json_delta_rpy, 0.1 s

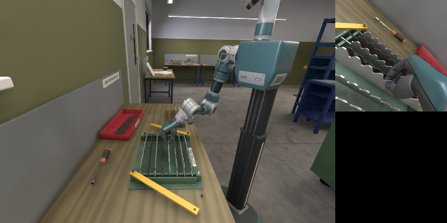R 481 -132 92, 0 -2 -100, 88 -48 1, 0, tips 16 42 123, 24 53 125, 6 53 125, -10 42 56, -22 42 51. Base. Camera 857 453 553, -49 -79 -38, -85 52 2

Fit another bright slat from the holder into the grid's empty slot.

{"arm": {"position": {"x": -0.1, "y": 0.4, "z": -4.8}, "rotation": {"roll": -0.7, "pitch": -1.3, "yaw": 0.0}}}
